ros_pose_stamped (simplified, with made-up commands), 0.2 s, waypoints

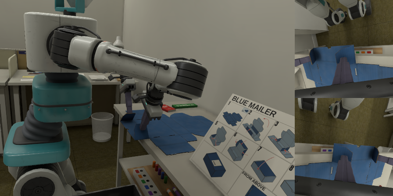R 375 -14 52, 0 47 -88, 1 88 47, 0. L 379 177 53, -1 -47 -88, 1 88 -47, 0. Base. Camera -11 -870 447, 41 87 -27, 91 -40 8
right_pose: {position: {x: 0.3753, y: -0.0140, z: 0.0525}, orientation: {x: 0.006, y: 0.971, z: 0.241, w: 0.001}}
right_gripper: {position: 0.0000}
left_pose: {position: {x: 0.3794, y: 0.1766, z: 0.0534}, orientation: {x: -0.007, y: -0.970, z: 0.242, w: 0.002}}
left_gripper: {position: 0.0000}
base: {forward: 0.0000, left: 0.0000, turn_left: 0.000}

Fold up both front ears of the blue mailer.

right_pose: {position: {x: 0.3759, y: 0.0034, z: 0.0324}, orientation: {x: 0.006, y: 0.970, z: 0.242, w: 0.002}}
right_gripper: {position: 0.0001}
left_pose: {position: {x: 0.3788, y: 0.1592, z: 0.0334}, orientation: {x: -0.006, y: -0.970, z: 0.243, w: 0.002}}
